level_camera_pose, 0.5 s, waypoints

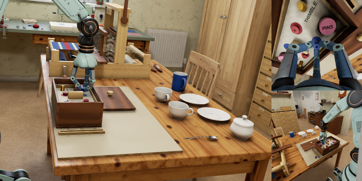R -168 420 1232, 0 100 -1, 92 0 39, 15, tips 0 -15 145, 13 8 145, -14 8 145. Base. Camera 524, 4 31 95, 99 -12 0
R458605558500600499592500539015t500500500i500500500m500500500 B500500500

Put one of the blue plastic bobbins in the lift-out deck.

R458606558500600499592500539000t500517491i479488487m520487487
